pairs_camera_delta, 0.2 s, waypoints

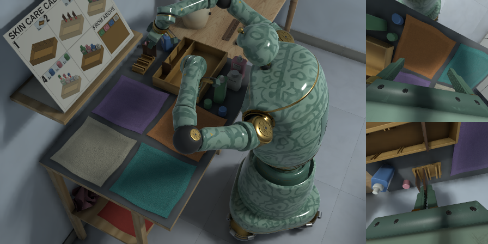R -142 -344 1947, -35 43 83, -44 71 -55, 4. L 35 -66 1681, 0 61 79, -31 76 -58, 110. Base. Camera 1481, 1 -61 -79

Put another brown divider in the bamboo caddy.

R: position x=+35 y=+1 z=+1 rotation rx=-0.4 ry=+0.8 rz=+0.0 grip=-4 | L: position x=+0 y=+0 z=+0 rotation rx=+0.0 ry=-0.1 rz=+0.1 | base forward=+0 left=+0 turn_left=+0.0
